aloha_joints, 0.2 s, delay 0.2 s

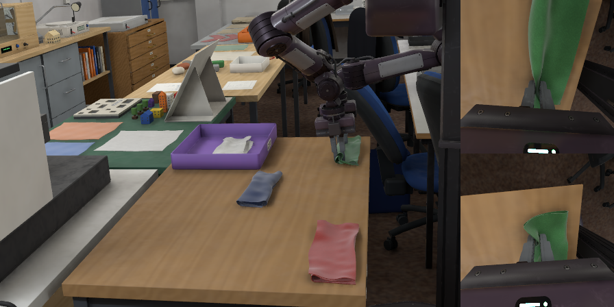R joints -25 8 -20 110 36 -90 64, 271 -182 14, -11 -2 -99, -97 -20 11, 11. L joints 62 9 -116 97 -61 -25 98, 234 -9 15, -10 -3 -99, -97 -20 11, 9. Torso joints 879. Base. Camera -272 1841 618, 40 -87 -29, -91 -40 -7
[1.079, 0.162, -2.031, 1.696, -1.064, -0.444, 1.706, 0.08, -0.443, 0.147, -0.350, 1.921, 0.637, -1.564, 1.109, 0.10, 0.879, 0.000, 0.000, 0.000]

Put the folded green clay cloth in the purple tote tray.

[1.072, 0.166, -2.031, 1.694, -1.060, -0.434, 1.699, 0.05, -0.450, 0.148, -0.347, 1.923, 0.637, -1.569, 1.107, 0.05, 0.879, 0.000, 0.000, 0.000]
